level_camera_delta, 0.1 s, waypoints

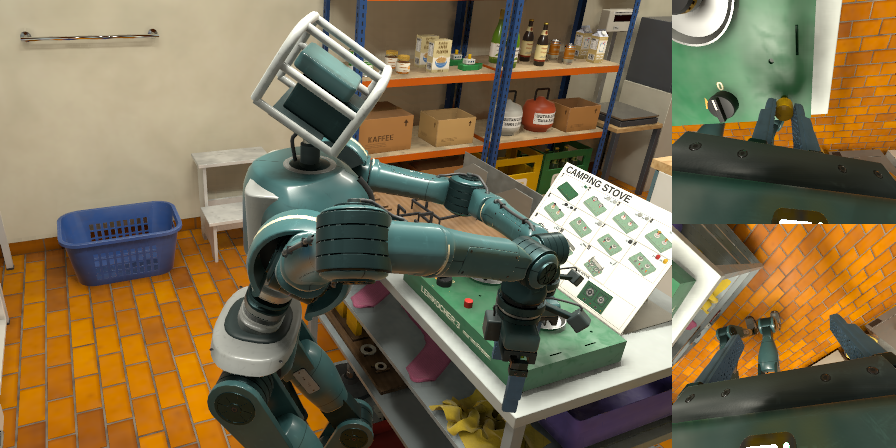R 291 626 727, 0 100 0, -11 0 -99, 110. L 417 736 972, 0 100 1, 11 1 -99, 21. Base. Camera 1662, 2 45 89, 100 -4 0

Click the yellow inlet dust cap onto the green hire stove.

R500500500 L500500501500500500479 B500500500
